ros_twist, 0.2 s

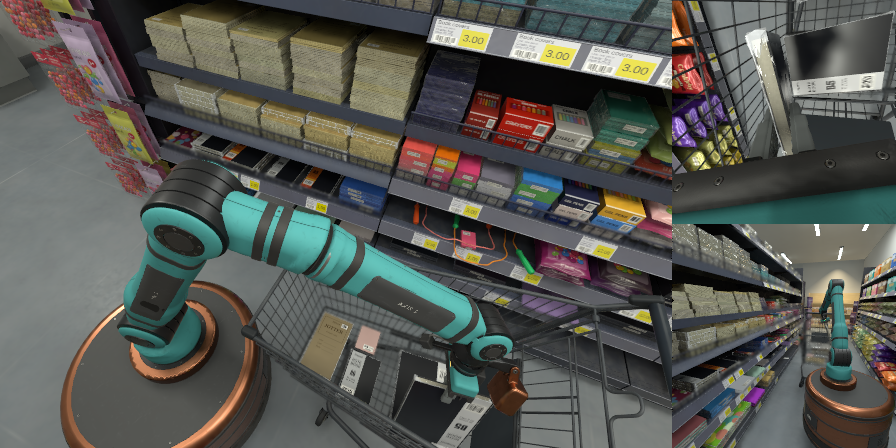R 269 -769 716, -28 -7 -96, 93 25 -29, 14. Base. Camera -10 -597 1497, 57 29 -76, 50 -87 4

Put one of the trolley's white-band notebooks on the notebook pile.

twist: {linear: {x: 0.024, y: 0.144, z: 0.175}, angular: {x: -0.02, y: 0.04, z: 0.30}}
gripper: {position: 0.000}
cmd_vel: {linear: {x: 0.000, y: 0.000}, angular: {z: 0.00}}
